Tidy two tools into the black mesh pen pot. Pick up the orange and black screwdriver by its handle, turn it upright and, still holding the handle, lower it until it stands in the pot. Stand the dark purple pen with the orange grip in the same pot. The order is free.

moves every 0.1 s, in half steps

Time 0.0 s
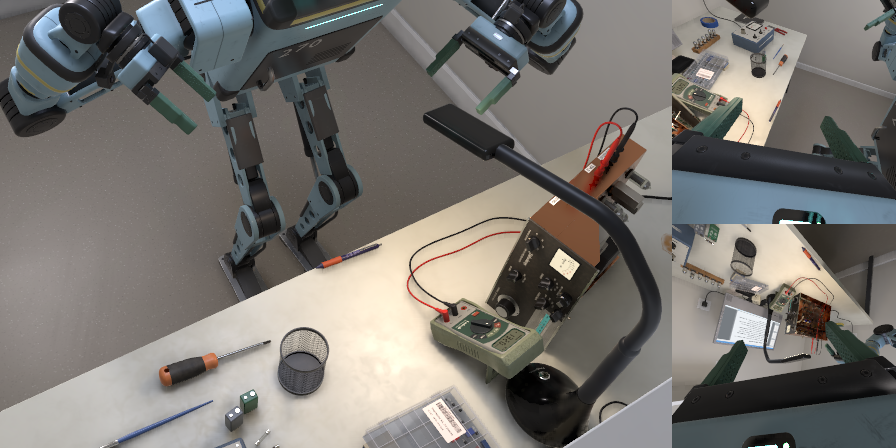C554 R472729465577556468515533593110e391763496 L576737496435549442434502575110e641768570

R500500500500500500495
R496506500502498499500
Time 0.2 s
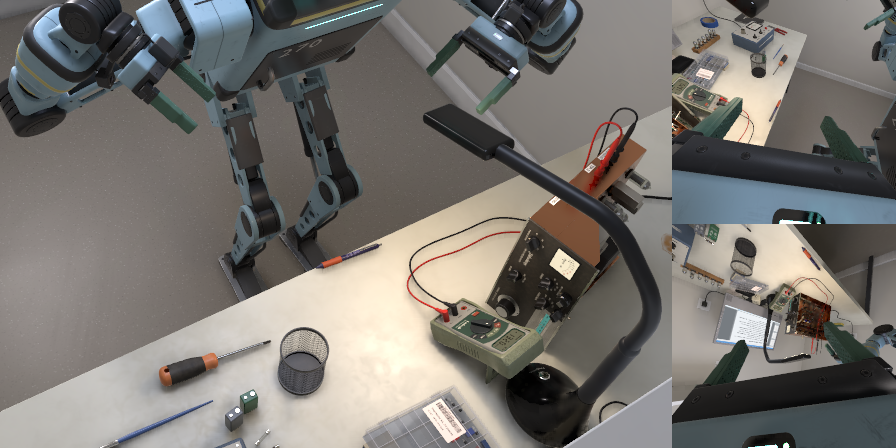C554 R472729465577556468515533593105e391763496 L576737496435549442434502575110e641768570

R490518502503494497494
R482538503505488496500
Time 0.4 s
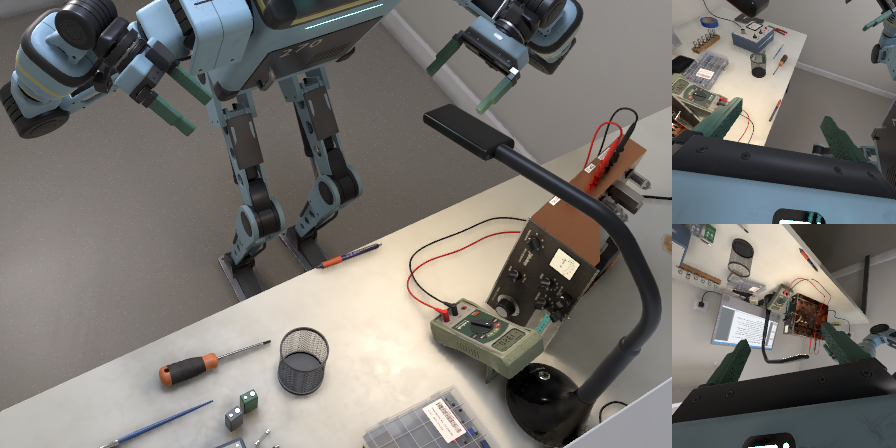C554 R470732465578555471512531594100e391766497 L576737496435549442434502575110e641768570

R474558504507482495496
R468576502508476493500
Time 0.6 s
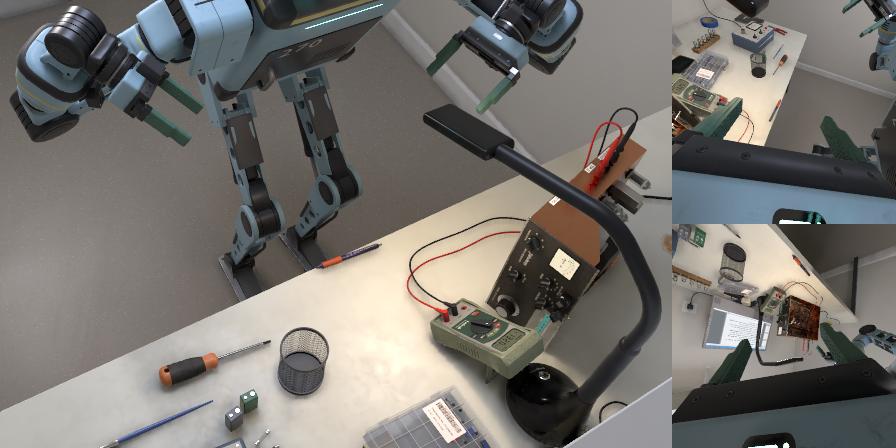C554 R467739465581554479506528596096e394773502 L576737496435549442434502575110e641768570

R470588499510474494495
R479596489512474498500
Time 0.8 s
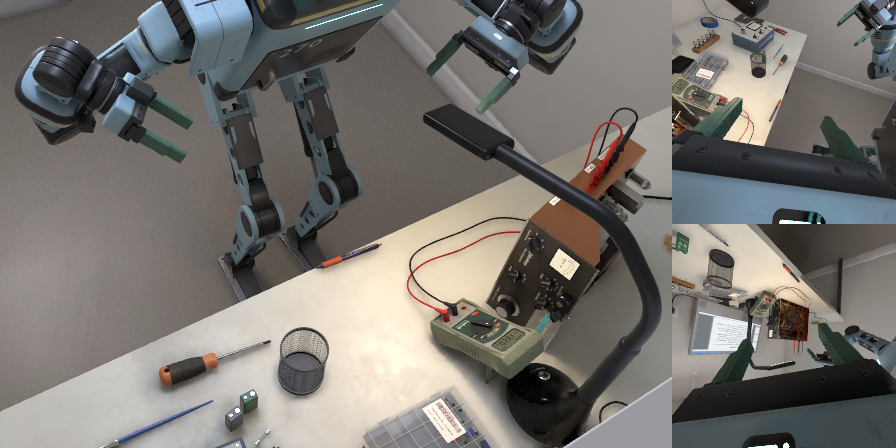C554 R464748465584553490496524597091e397781508 L576737496435549442434502575110e641768570

R488598479511476500495
R498596468510476503500e506510515
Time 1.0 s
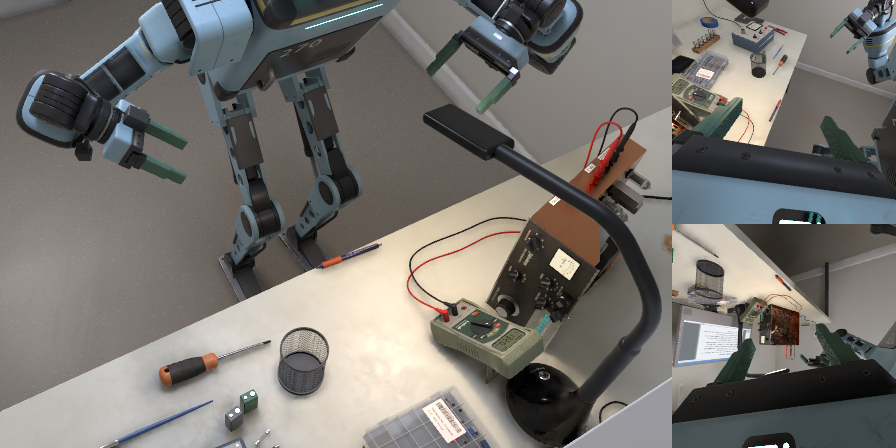C554 R463759462585553500487521597086e400785512 L576737496435549442434502575110e641768570

R507592457507478508495e482480503
R512588444506480510500e478466476
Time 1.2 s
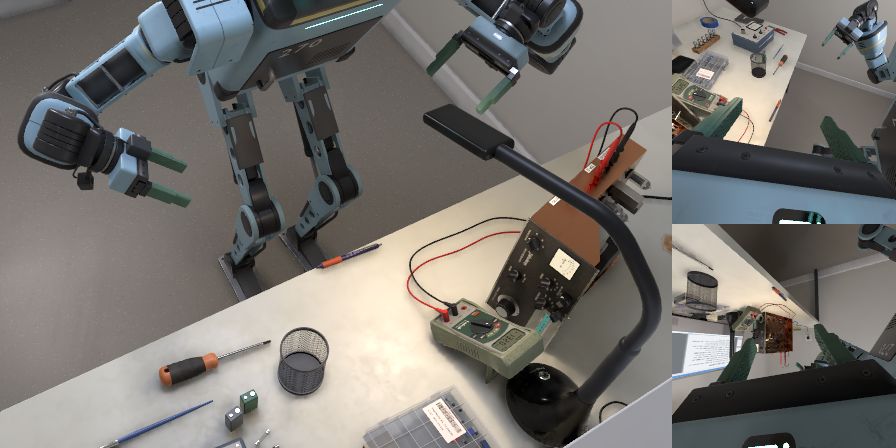C554 R465769457583555509478517596081e399784512 L576737496435549442434502575110e641768570

R519582433507484512495
R521570423504486516500
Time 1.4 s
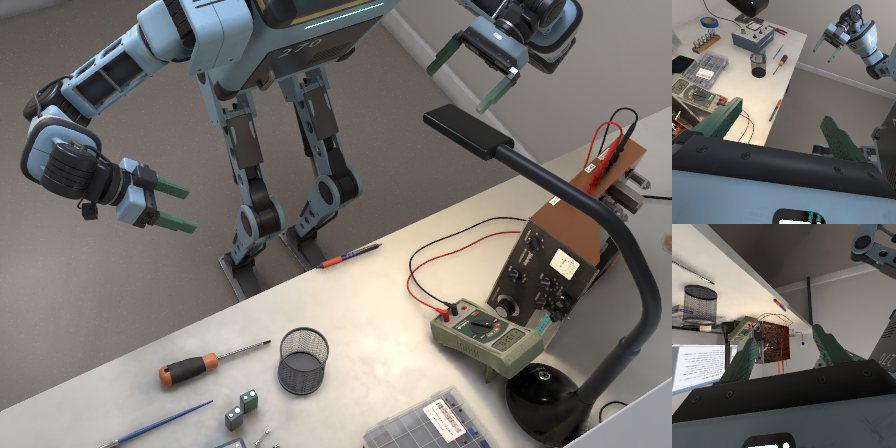C554 R467777450580558516471514595076e397780507 L576737496435549442434502575110e641768571

R522558412502488516495
R519546405500490517500
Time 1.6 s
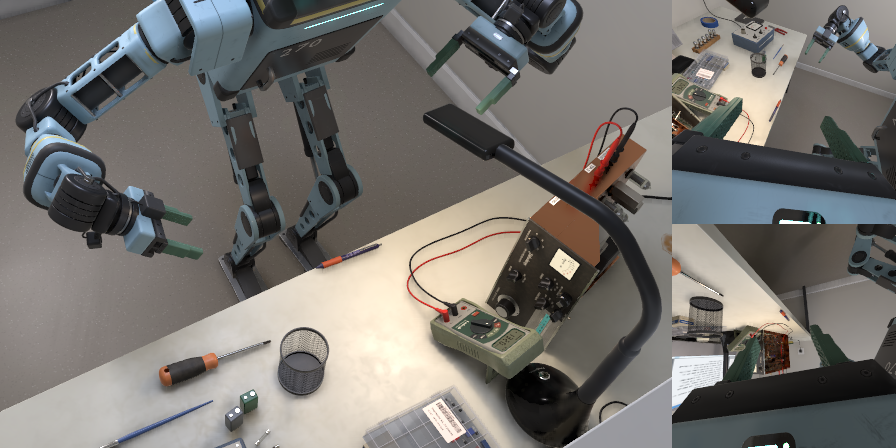C554 R469784440575562521465511593071e397776498 L576737496435549442434502575110e640768570

R513534402500492517500
R507524407498494518495e519444411
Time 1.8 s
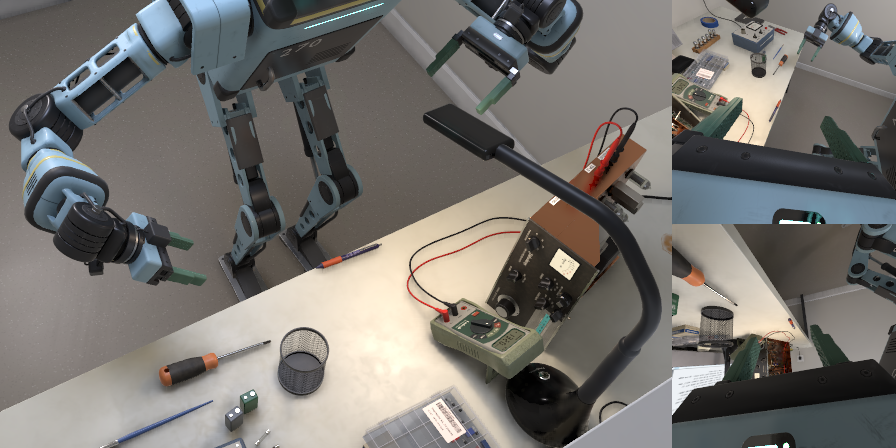C554 R471787430571567524461508592066e398769487 L576737496435549442434502575110e641768570

R500512418498498516500
R496504424497500514500e527460436
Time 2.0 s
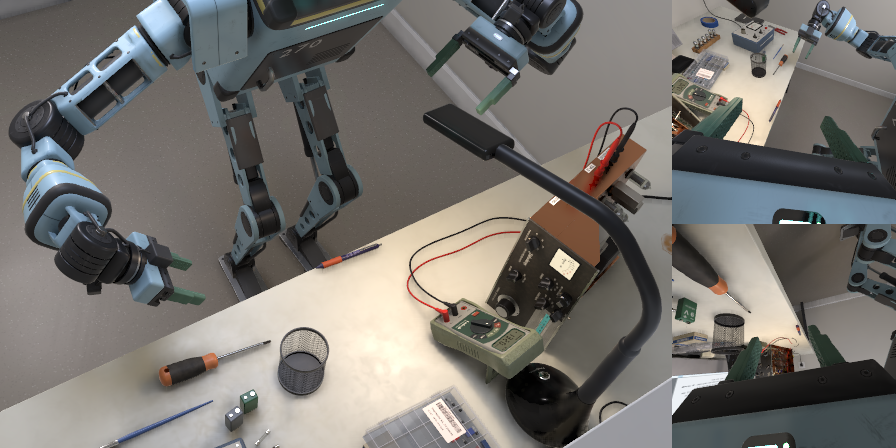C554 R471789422566571525459506591066e401764479 L576737496435549442434502575110e641768570

R492500426497500514496e534468439
R488498421498500516500e551486439
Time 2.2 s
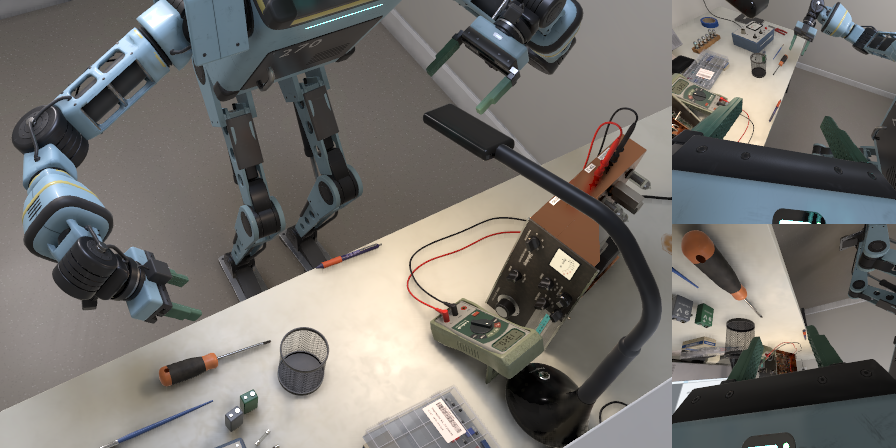C554 R470789414562574525458504591062e405761473 L576737496435549442434502575110e641768570

R484496416498500516500e569498434
R486502420498500516500e570494438
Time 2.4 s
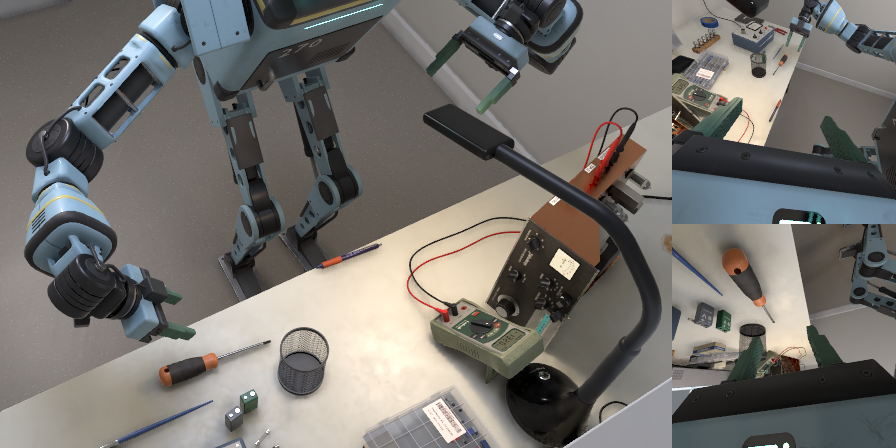C554 R469789405558578525458502591062e412761466 L576737496435549442434502575110e641768570

R487512428498500516500e566486444
R492528445498500511500e552488458
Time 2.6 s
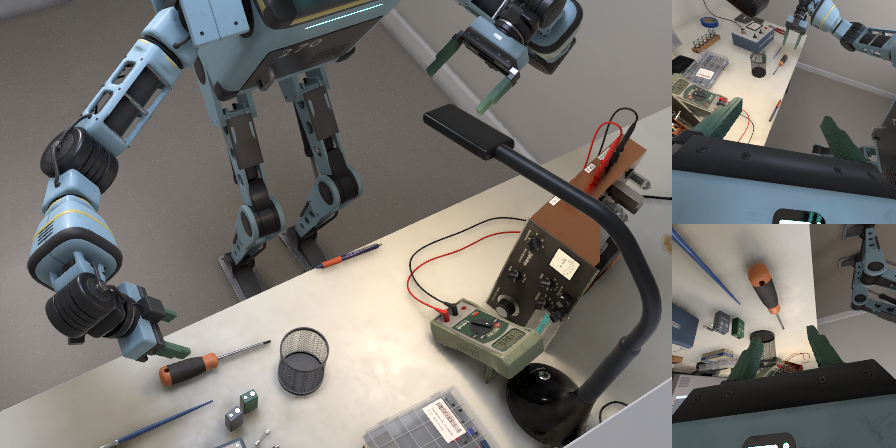C554 R467791398553581525457500590062e420759460 L576737496435549442434502575110e641768570

R498542467498500507500e534500478
R501546485
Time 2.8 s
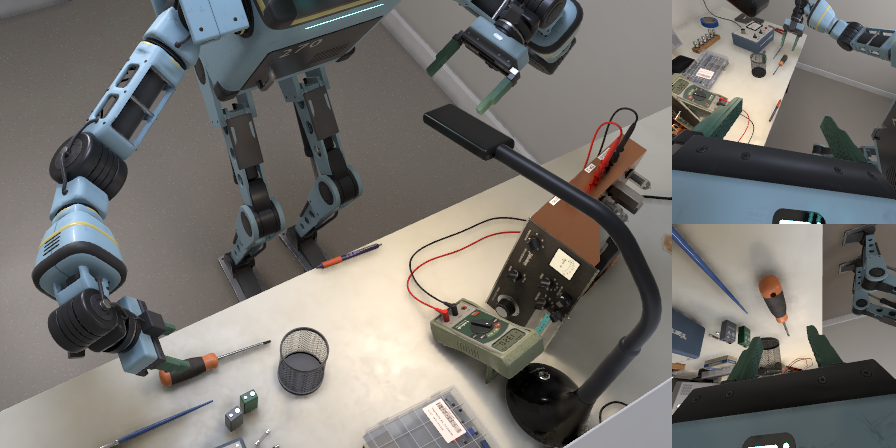C554 R468796395551582525457500590062e424759457 L576737496435549442434502575110e641768570

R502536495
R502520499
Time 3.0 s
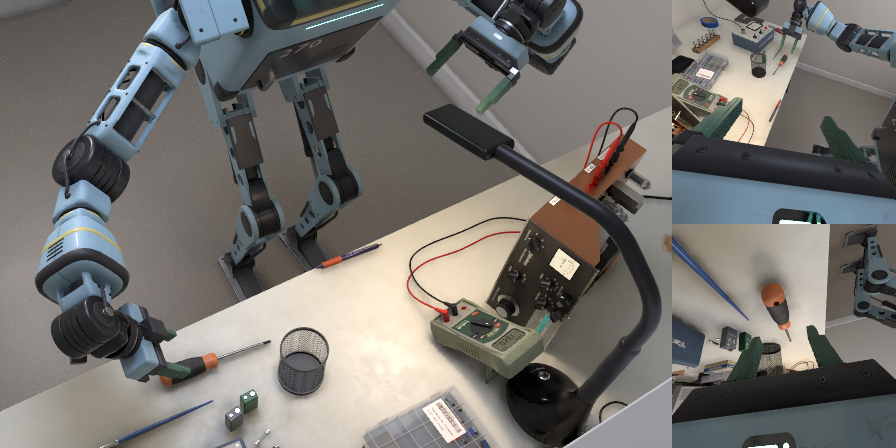C554 R468800395551582525457500590062e425761457 L576737496435549442434502575110e641768570

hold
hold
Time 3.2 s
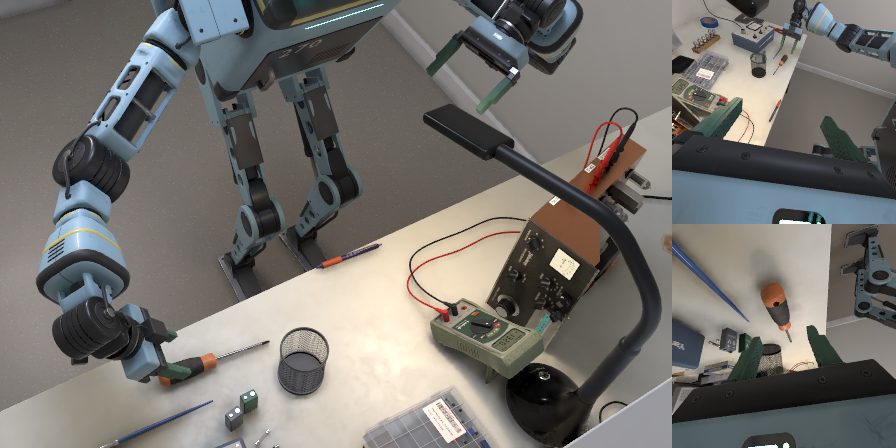C554 R468800395551582525457500590062e425761457 L576737496435549442434502575110e641768570

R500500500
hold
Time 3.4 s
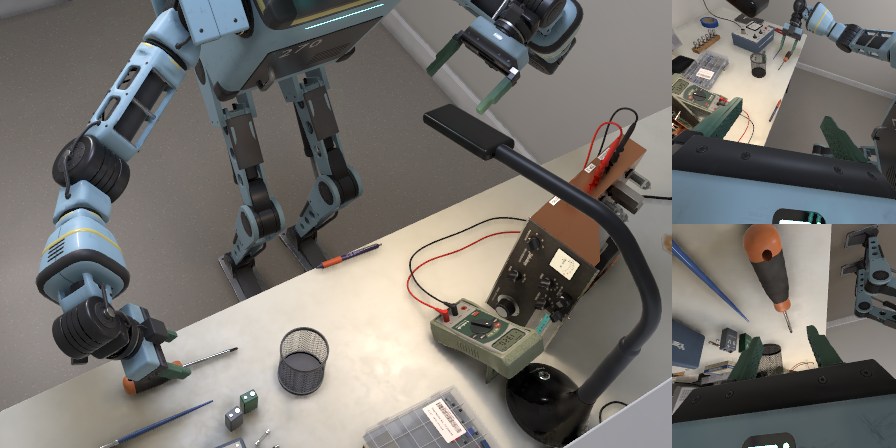C554 R468800395551582524457500590062e425761457 L576737496435549442434502575110e641768570

hold
R490502495
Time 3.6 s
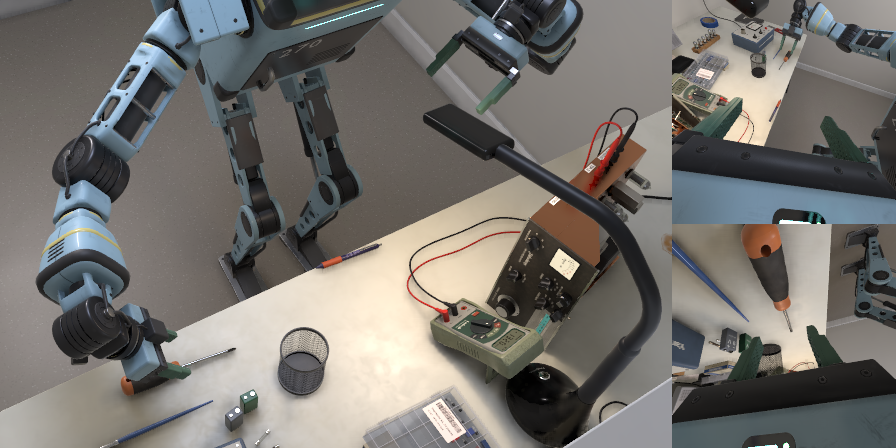C554 R468800395551582524457500590062e425761457 L576737496435549442434502575110e641768570

R475506491501498502500
R457512484501496502500
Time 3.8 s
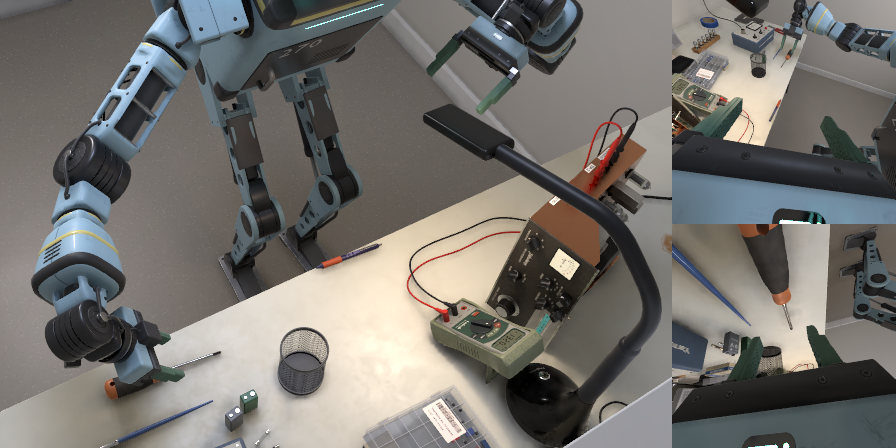C554 R464801394551582525456500590062e425760457 L576737496435549442434502575110e641768570

R448520482498496501500
R456532485
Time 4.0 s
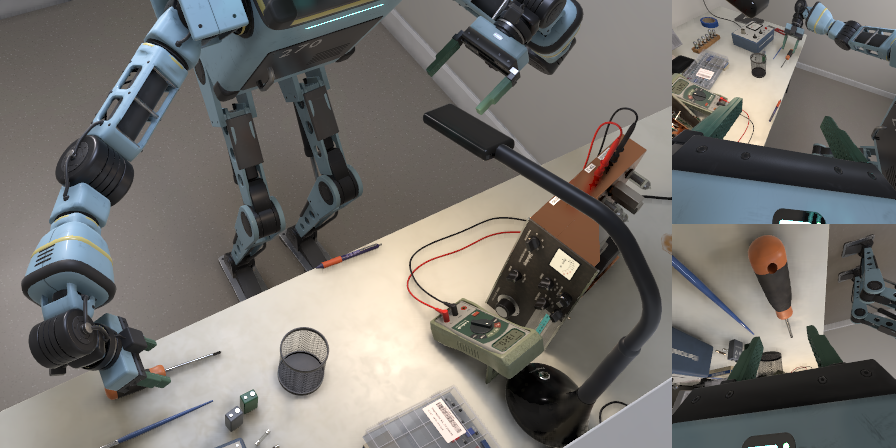C554 R458804391551583525455500589062e427758455 L576737496435549442434502575110e641768570

R471544492
R488548496501498502500
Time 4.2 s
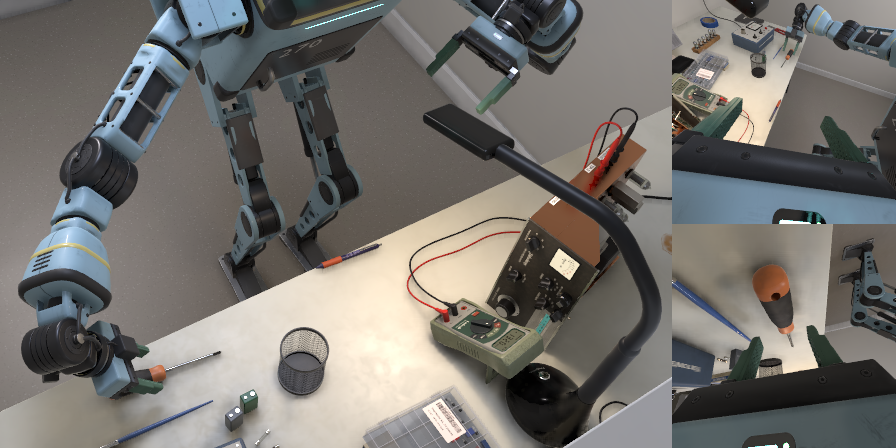C554 R456809391550583525455500589062e429758454 L576737496435549442434502575110e641768570

R497544499
R503532501
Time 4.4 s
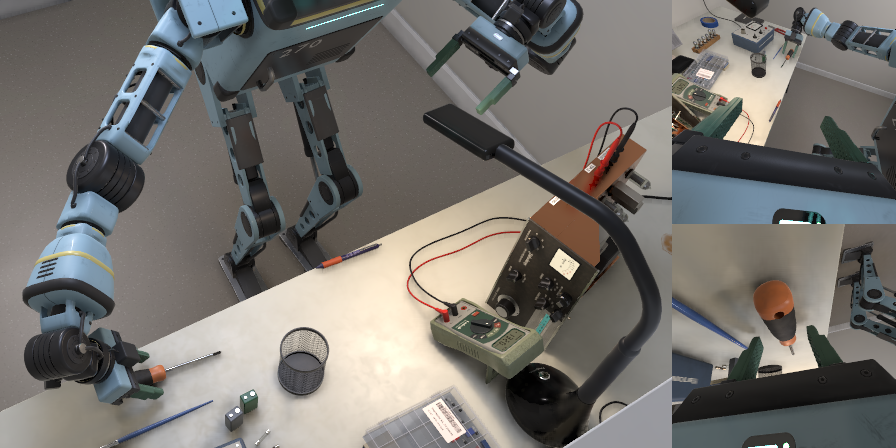C554 R456813391550583526454500589062e432758453 L576737496435549442434502575110e641768570

R500518500
hold
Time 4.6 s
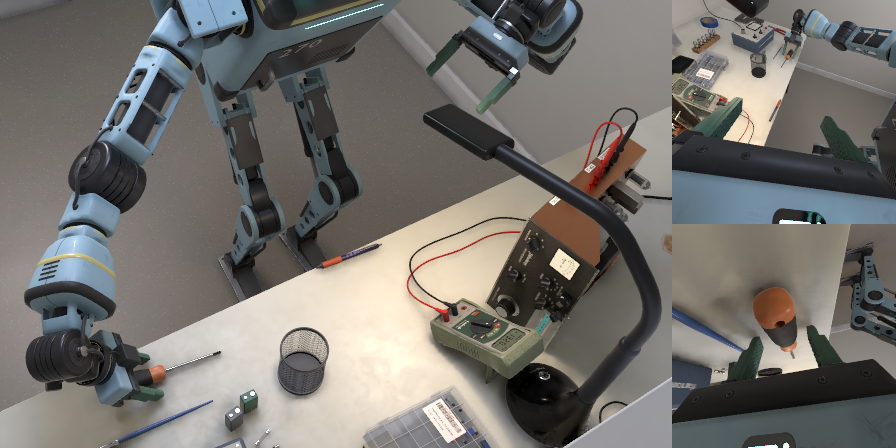C554 R456815391550583526454500589062e432759453 L576737496435549442434502575110e641768570

R500502500
hold
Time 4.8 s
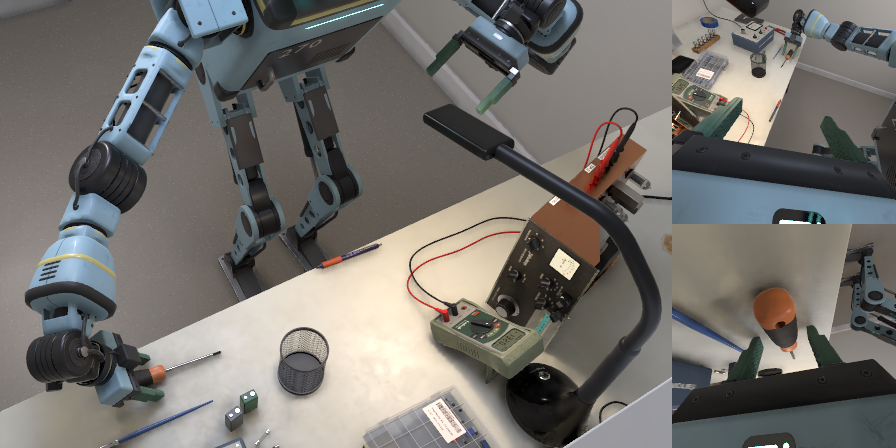C554 R456815391550583526454500589062e433759453 L576737496435549442434502575110e641768570

hold
R486498497499502498500
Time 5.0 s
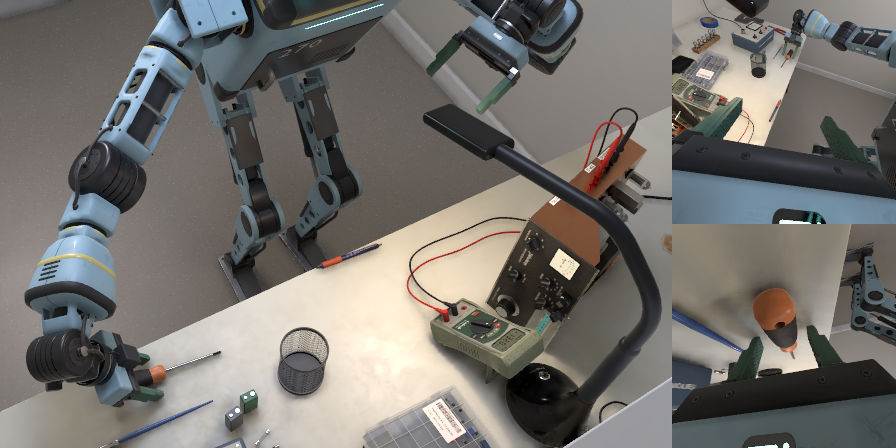C554 R456815391550583526454500589062e432759453 L576737496435549442434502575110e641768570

R473500491
R470500488500502500500
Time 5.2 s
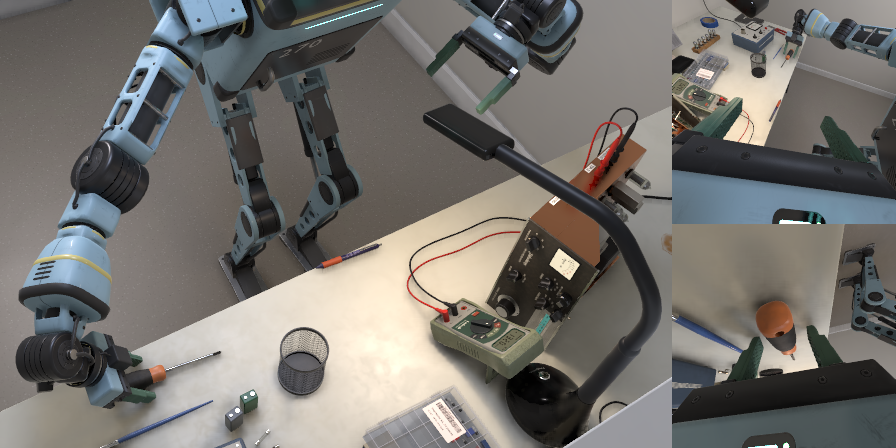C554 R453815389551582525455500589062e434757452 L576737496435549442434502575110e641768570

R476500492500502500460e545454472
R484500498500502500460e529464482
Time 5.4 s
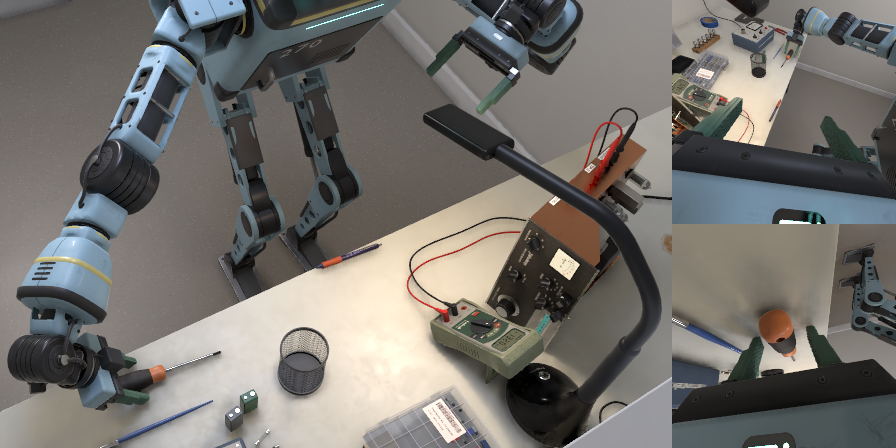C554 R450814389551582525456500590053e439752449 L576737496435549442434502575110e641768570

R492500501500502500460
R500502500500500500460
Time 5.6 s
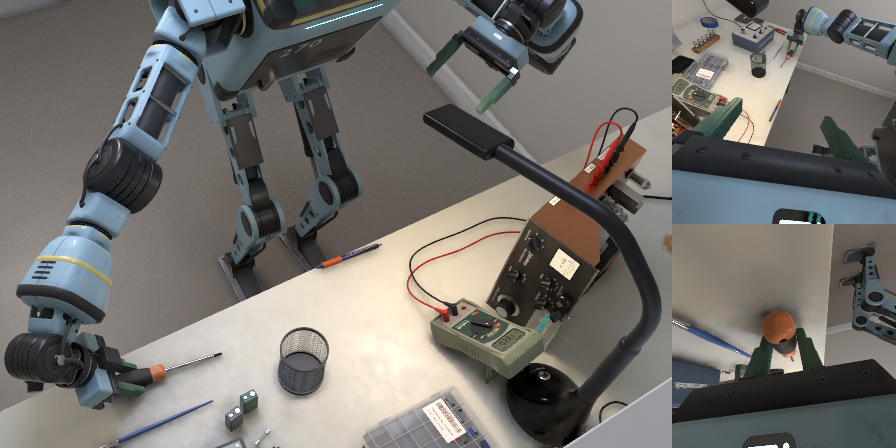C554 R450814389552582524456501590033e440750448 L576737496435549442434502575110e641768570

R500500500501500502490
R500500500500500500490
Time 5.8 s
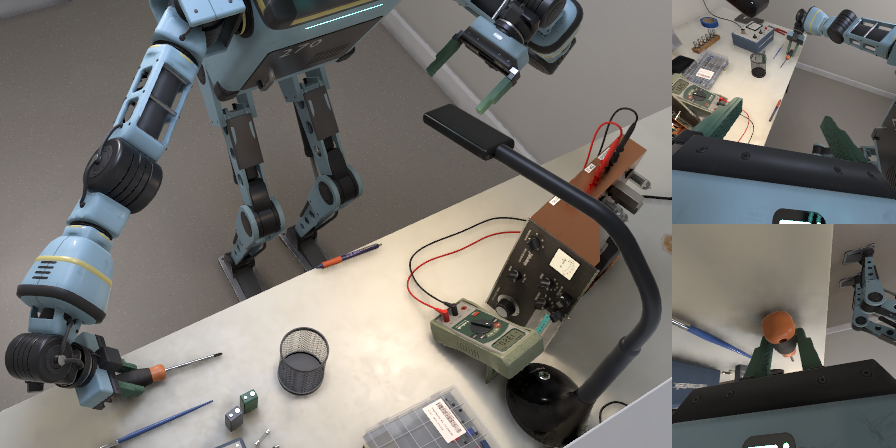C554 R450814389551582525456500590033e440750448 L576737496435549442434502575110e641768570

R500500500500500500490
R499488496
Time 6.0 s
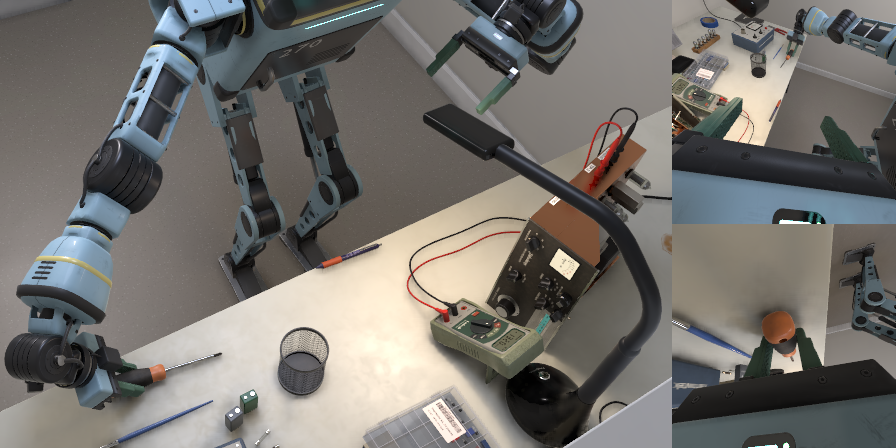C554 R450814389551582525456500590033e441750448 L576737496435549442434502575110e641768570

R499474496e471514513
R503458497496498500500e440534528
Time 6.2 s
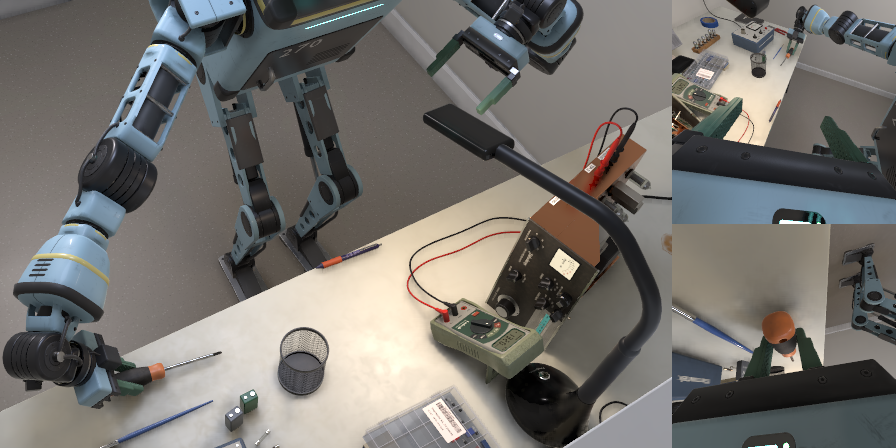C554 R450811388551583524456500590033e438751449 L576737496435549442434502575110e641768570

R506452500493496498500e438528533
R511448502490496497500
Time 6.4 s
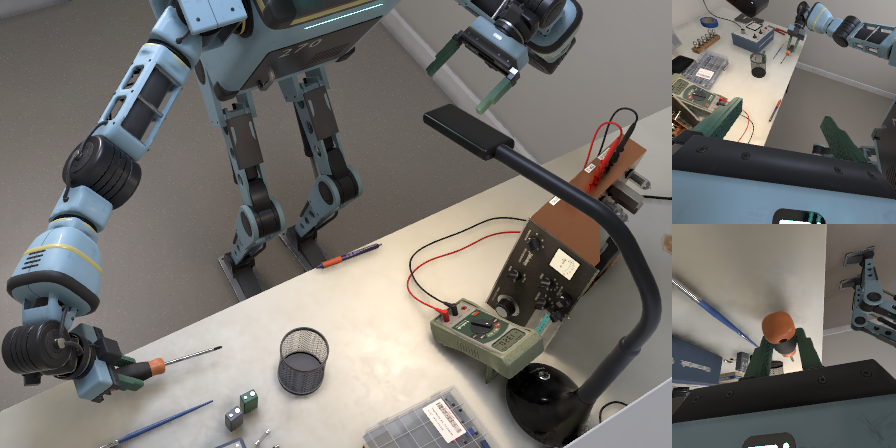C554 R450806388550583522455503589033e431755452 L576737496435549442434502575110e640768570

R519444499487492499500
R527438498476486499500
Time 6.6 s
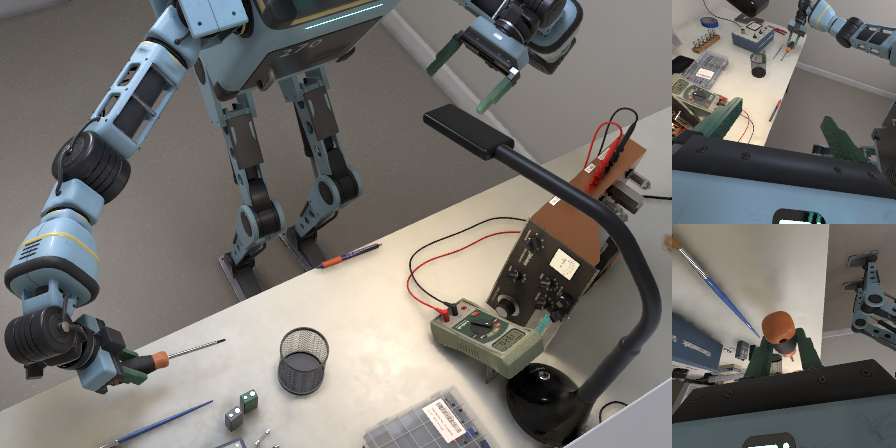C554 R453799388550585519451509587033e426756455 L576737496435549442434502575110e641768570

R537434501468484500500
R546426502460480501500
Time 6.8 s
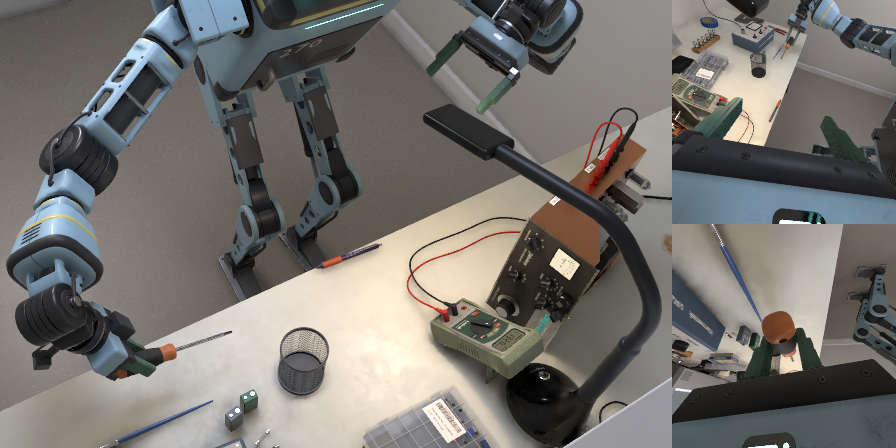C554 R457792389549587510446520582033e420756458 L576737496435549442434502575110e641768570

R556414502454474503500
R561406502451470506500
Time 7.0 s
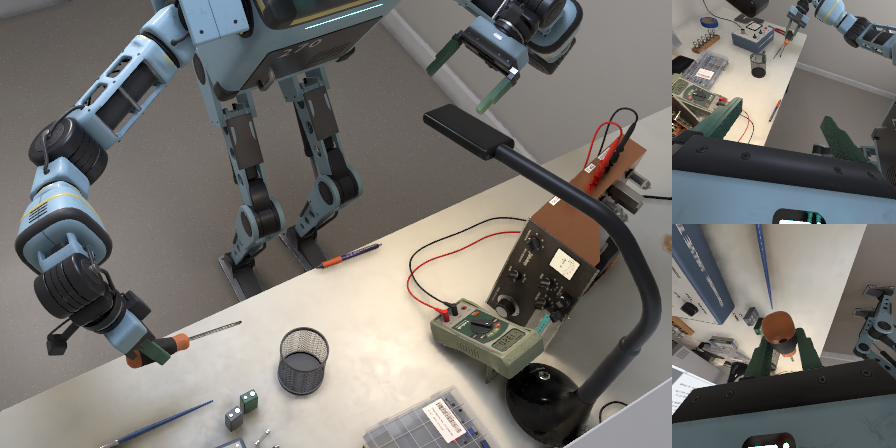C554 R463783389547588499438533571033e416755460 L576737496435549442434502575110e641768570

R563404501450470509500
R560406500449470511500
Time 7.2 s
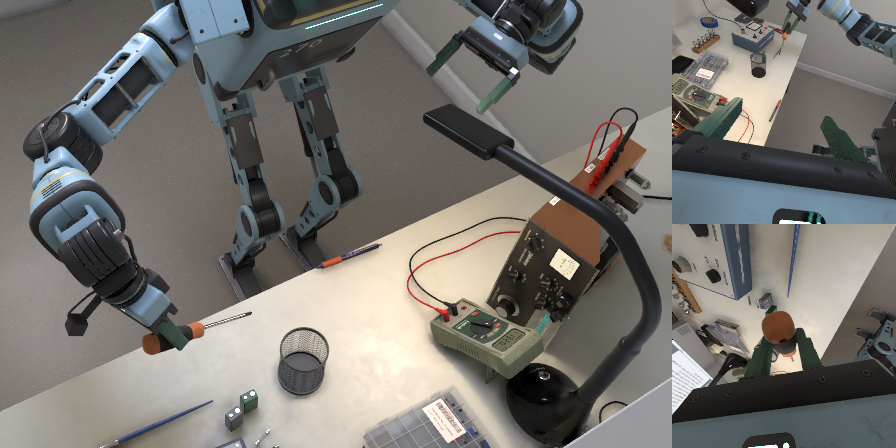C554 R470773389544589487429543556033e414753461 L576737496435549442434502575110e641768570

R560406500450470515500
R561406502452470519500
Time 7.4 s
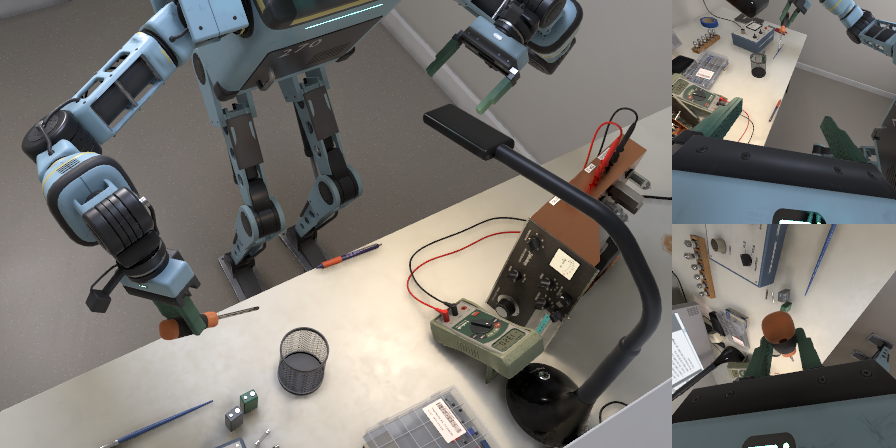C554 R476762389540588475421547539033e414750460 L576737496435549442434502575110e641768570

R563410501453472523500
R570428503454472524500
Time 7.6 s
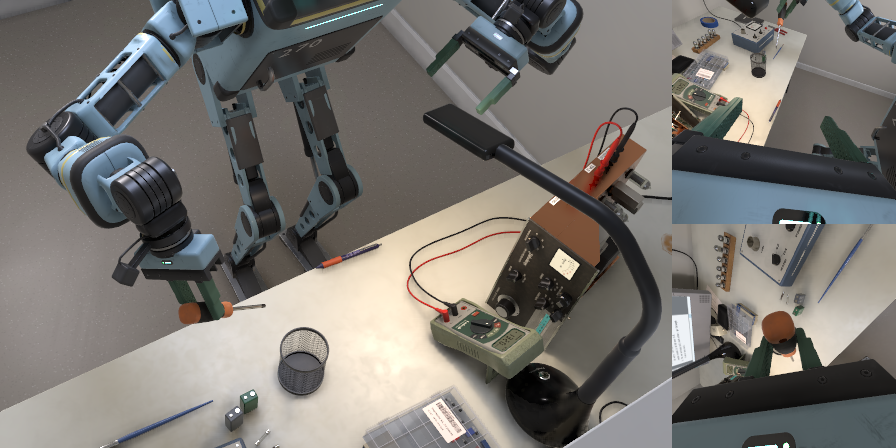C554 R483753390536586463414546521033e417748458 L576737496435549442434502575110e641768570

R582452507455472528500e549500470
R594476509456474530500
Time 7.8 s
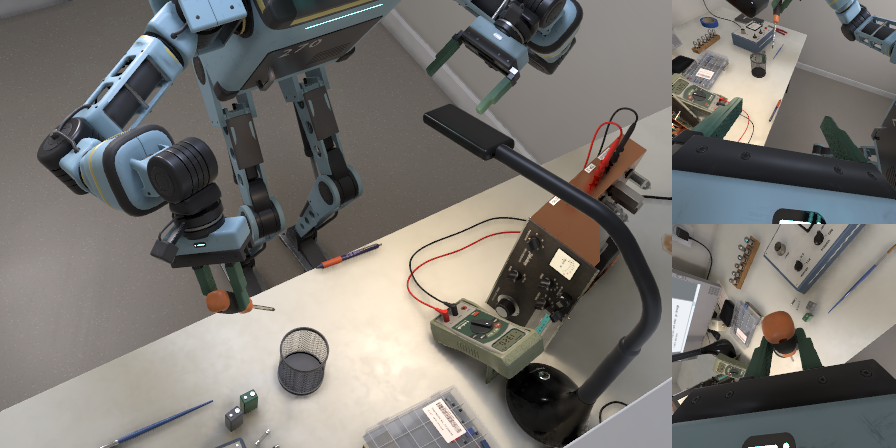C554 R492749391531582452408538505033e422748455 L576737496435549442434502575110e641768570

R604494509457476534500
R604502509458476536500
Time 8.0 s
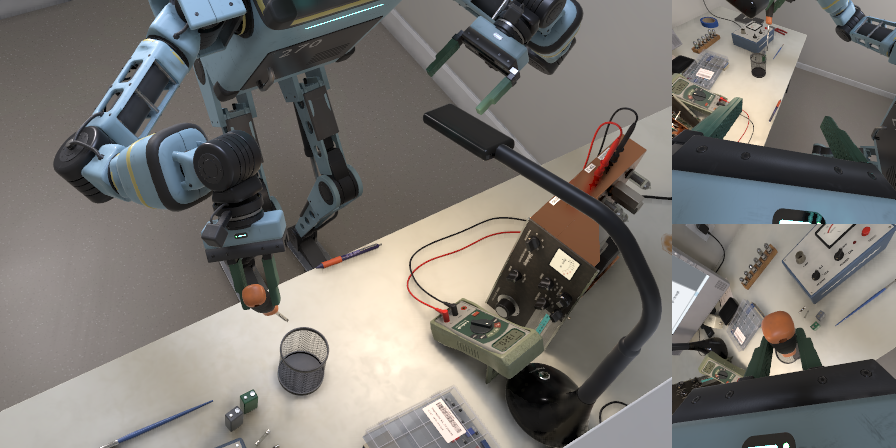C554 R504748392526577442404525491033e429749451 L576737496435549442434502575110e641768570

R603504511461478537500
R587504509469482531500
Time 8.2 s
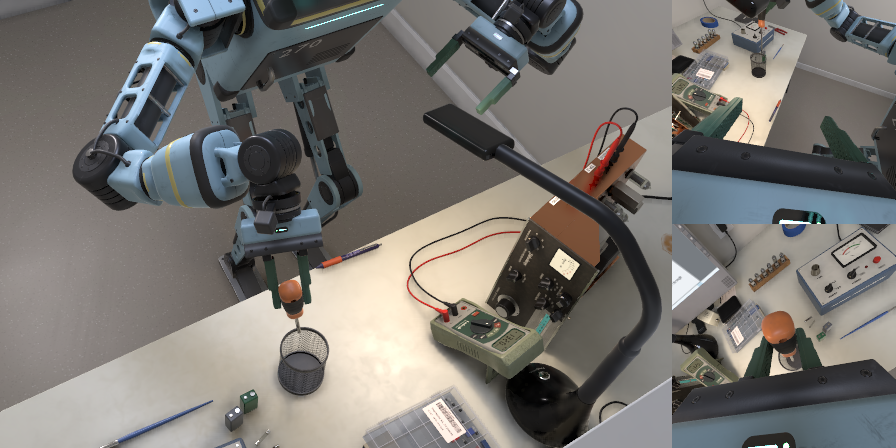C554 R515749393521571433402510481033e437749448 L576737496435549442434502575110e641768570

R563502508479488523500
R534500504488494513500
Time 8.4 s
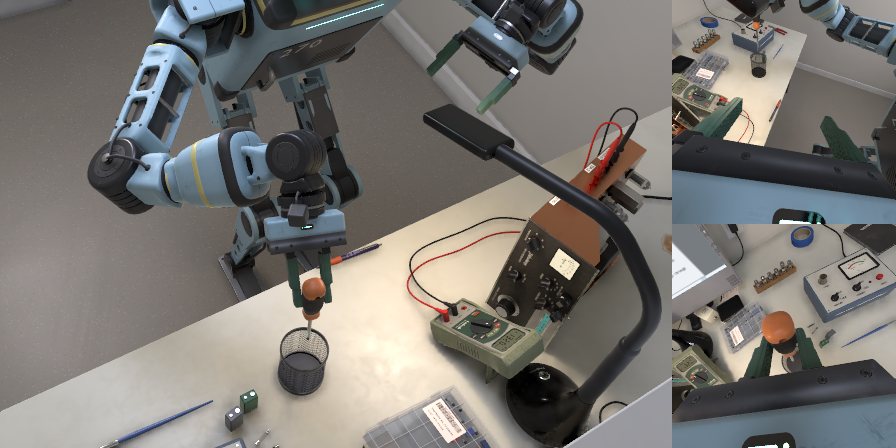C554 R520749394518568429403502477033e443749447 L576737496435549442434502575110e641768570

hold
hold
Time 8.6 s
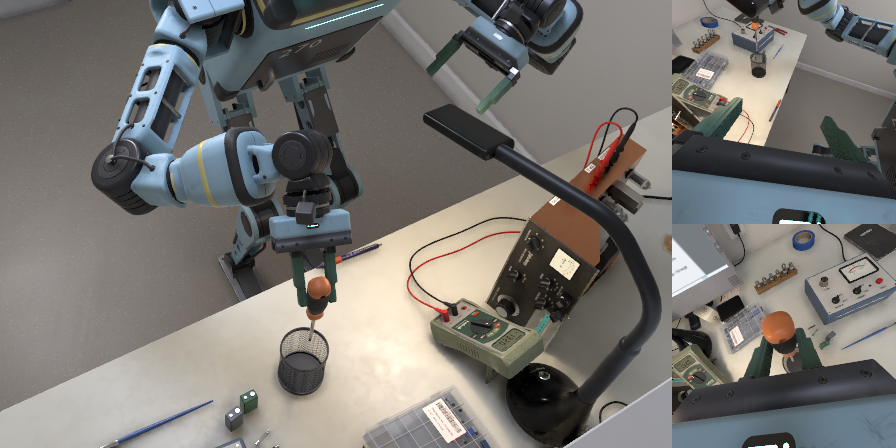C554 R521749394518567428403501477033e444749446 L576737496435549442434502575110e641768570

hold
hold
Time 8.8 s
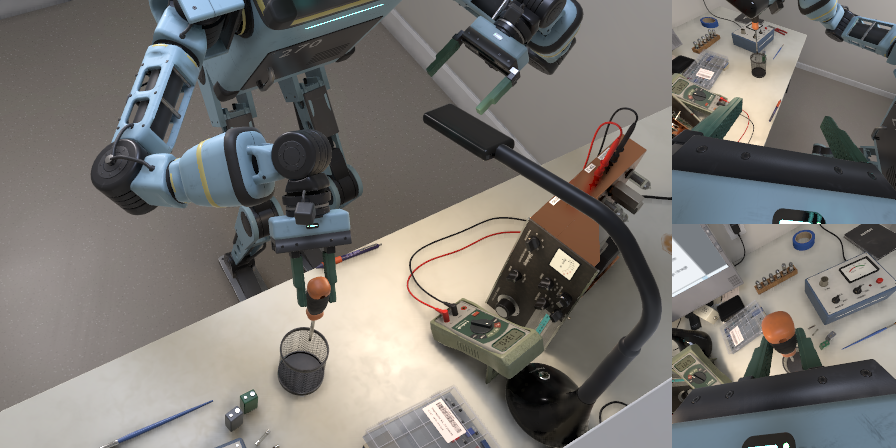C554 R521749394518567428403501477033e444749446 L576737496435549442434502575110e641768570

R500512500
R499526503
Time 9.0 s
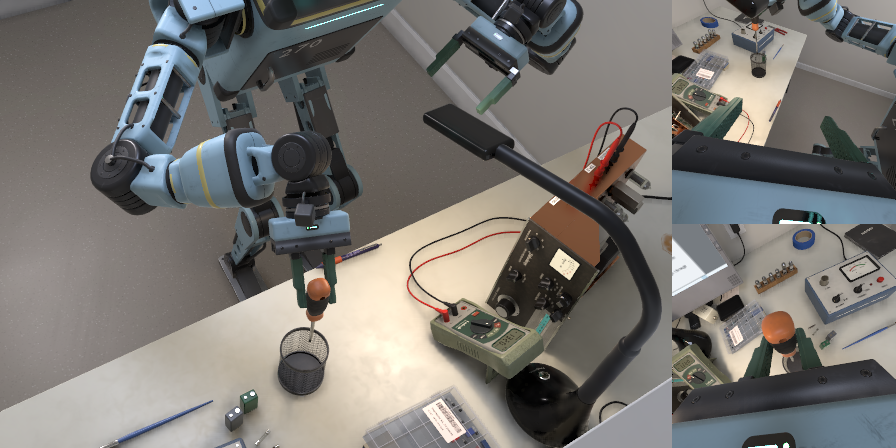C554 R521750394518567428403501477033e444749447 L576737496435549442434502575110e641768570

R498546505501498502500
R496562506
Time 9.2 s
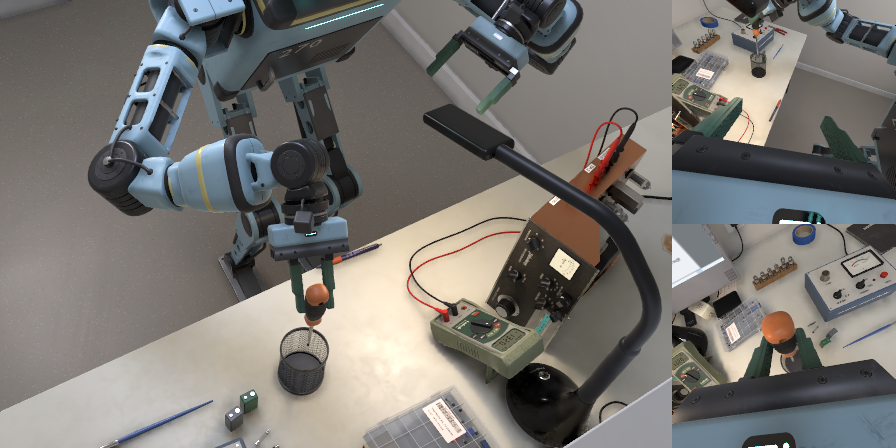C554 R521756395518568429403500476033e442751447 L576737496435549442434502575110e641768570

R495576504503500501500e484536515
R497580503
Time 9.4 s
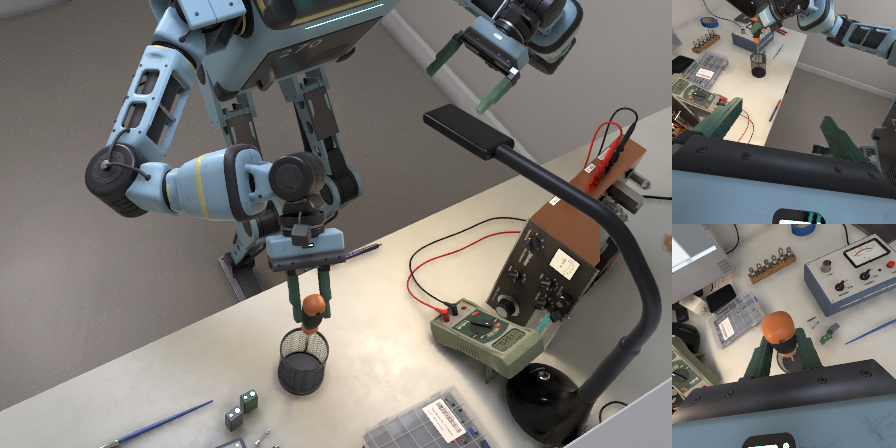C554 R520765395518569429403500476033e440755449 L576737496435549442434502575110e641768570

R499572503503500501500
R499558503
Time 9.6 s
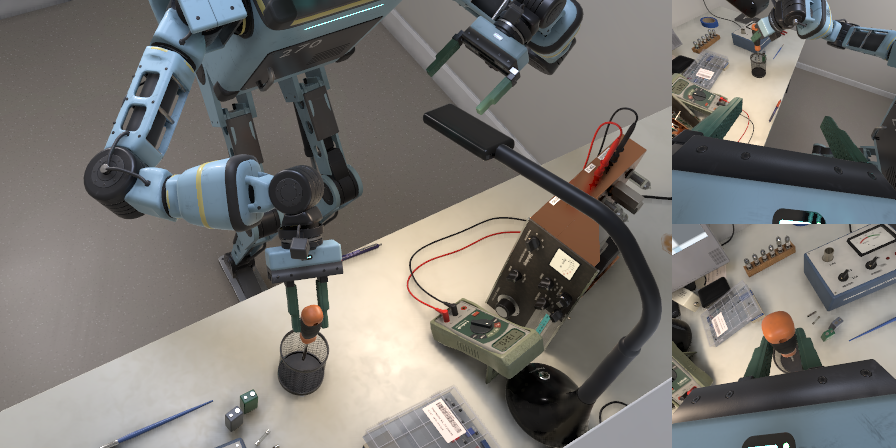C554 R520772395517569430403500476033e439758450 L576737496435549442434502575110e641768570

R499540503
R501522502
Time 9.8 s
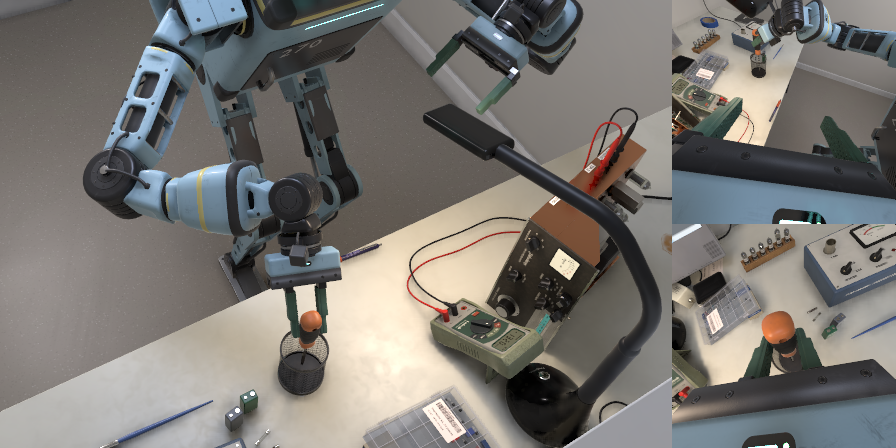C554 R520776396517569430403500476033e438760451 L576737496435549442434502575110e641768570

R500508500
hold
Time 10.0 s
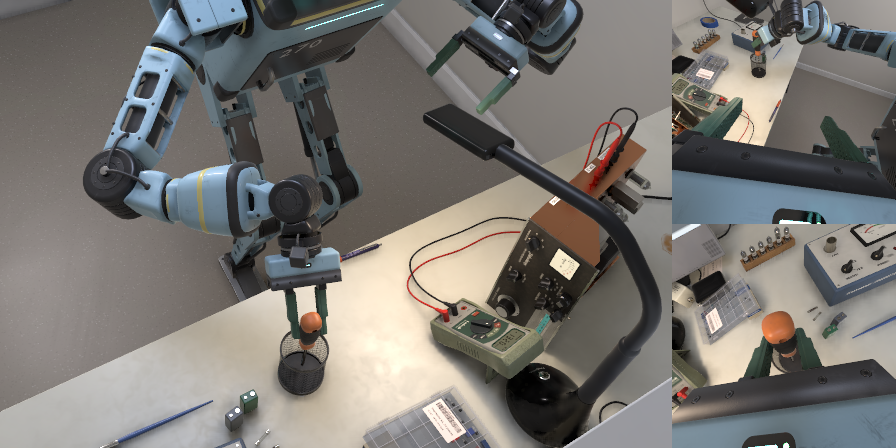C554 R520776396517569430403500476033e438760451 L576737496435549442434502575110e641768570

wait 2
R500500500
R500504500
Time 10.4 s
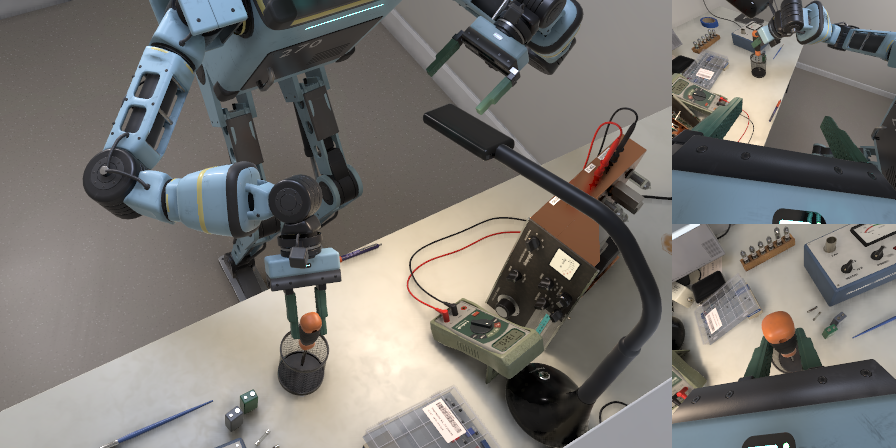C554 R520776396517569430403500476033e438760452 L576737496435549442434502575110e641768570

R500506500
R500506500
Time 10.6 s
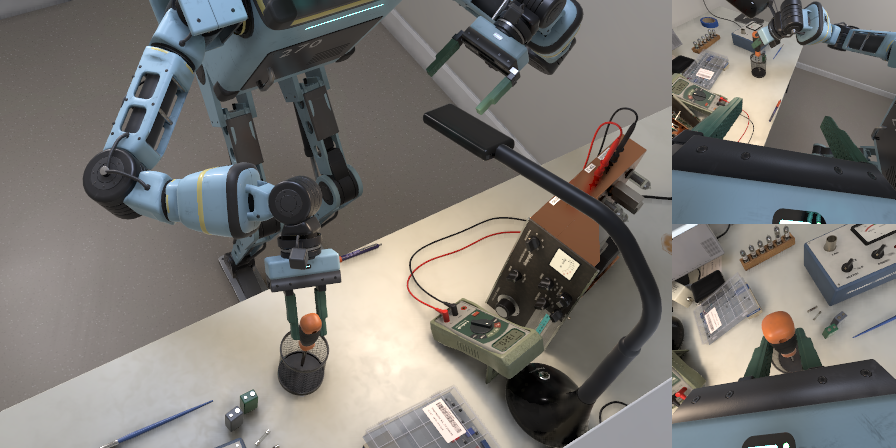C554 R520777396517569430403500476033e438761452 L576737496435549442434502575110e641768570

R500506500
R500508500
